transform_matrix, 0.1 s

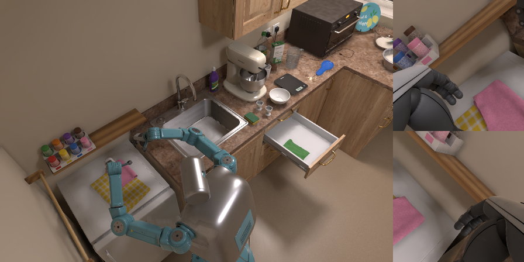R 649 -116 1052, 15 7 -99, 99 -9 14, 60, tips 15 9 125, 21 84 125, 4 84 125. L 670 86 1054, 11 -11 -99, -96 24 -14, 60, tips 15 -9 125, 21 -84 125, 4 -84 125. Base. Camera -283 563 2399, 39 -53 -75, -85 -53 -6
right matrix: 0.074 0.986 0.146 0.649 0.994 -0.085 0.075 -0.116 0.086 0.140 -0.986 1.052; gripper: 0.060; thumb: 0.015 0.009 0.125; index: 0.021 0.084 0.125; middle: 0.004 0.084 0.125
left matrix: -0.251 -0.962 0.111 0.670 -0.964 0.239 -0.114 0.086 0.083 -0.135 -0.987 1.054; gripper: 0.060; thumb: 0.015 -0.009 0.125; index: 0.021 -0.084 0.125; middle: 0.004 -0.084 0.125
base: 0.000 0.000 0.000

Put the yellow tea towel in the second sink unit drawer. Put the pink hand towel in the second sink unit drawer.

right matrix: 0.074 0.986 0.147 0.649 0.994 -0.086 0.075 -0.116 0.086 0.140 -0.986 1.052
left matrix: -0.251 -0.962 0.111 0.670 -0.964 0.239 -0.114 0.087 0.083 -0.135 -0.987 1.054; thumb: 0.016 -0.009 0.125
base: 0.006 0.004 0.000
